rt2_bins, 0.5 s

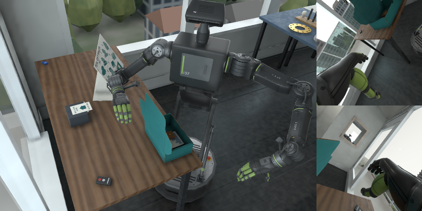R 498 -221 269, 56 39 -74, 61 41 68, 61, tips 15 9 124, 21 85 125, 4 84 125, -13 85 122, -27 87 109. L 499 382 115, 17 -3 -99, -21 98 -6, 96, tips 15 17 120, 21 -110 121, 4 -111 123, -12 -111 119, -28 -108 100. Base. Camera 1280 156 1134, -72 -21 -66, -32 95 3

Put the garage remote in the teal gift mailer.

0 208 97 134 104 163 96 81 128 127 128 128 129 128 128 129 128 128 129 128 128 129 128 129 128 128 128 128 128 0 128 128 128 128 128 128 128 128 128 128 128 128 128 128 128 128 128 128
